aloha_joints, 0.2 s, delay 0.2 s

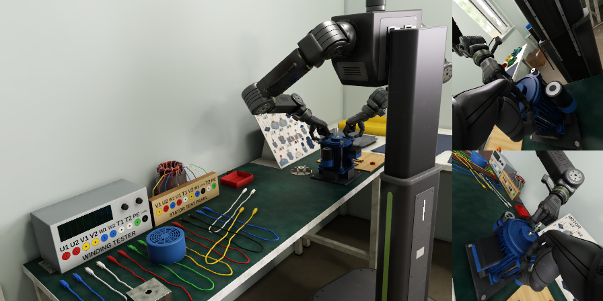R joints -4 61 -68 138 -14 -44 46, 221 -108 169, 8 7 -99, 70 70 11, 4, tips 16 27 90, 15 51 93, 6 37 53, -8 34 48, -19 34 43. L joints 48 32 -87 102 93 -62 -75, 291 7 169, -7 -8 -99, 69 71 -11, 5, tips 14 -27 90, 15 -51 93, 6 -37 53, -8 -34 48, -18 -34 43. Torso joints 870. Base. Camera -779 1151 627, 81 -50 -29, -55 -83 -8
[0.835, 0.551, -1.518, 1.783, 1.620, -1.091, -1.316, 0.06, 0.014, -0.027, 0.090, 0.015, -0.051, 0.093, 0.006, -0.037, 0.053, -0.008, -0.034, 0.048, -0.018, -0.034, 0.043, -0.063, 1.073, -1.181, 2.415, -0.246, -0.768, 0.806, 0.06, 0.016, 0.027, 0.090, 0.015, 0.051, 0.093, 0.006, 0.037, 0.053, -0.008, 0.034, 0.048, -0.019, 0.034, 0.043, 0.870, 0.000, 0.000, 0.000]

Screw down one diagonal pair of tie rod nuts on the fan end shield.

[0.689, 0.714, -1.464, 2.000, 1.197, -0.766, -0.655, 0.13, 0.014, -0.023, 0.090, 0.015, -0.054, 0.092, 0.006, -0.037, 0.053, -0.009, -0.035, 0.047, -0.018, -0.033, 0.043, 0.506, 1.146, -1.582, 2.323, 0.521, -0.470, 0.011, 0.12, 0.016, 0.024, 0.090, 0.015, 0.055, 0.092, 0.006, 0.037, 0.053, -0.008, 0.034, 0.048, -0.018, 0.034, 0.043, 0.870, 0.000, 0.000, 0.000]
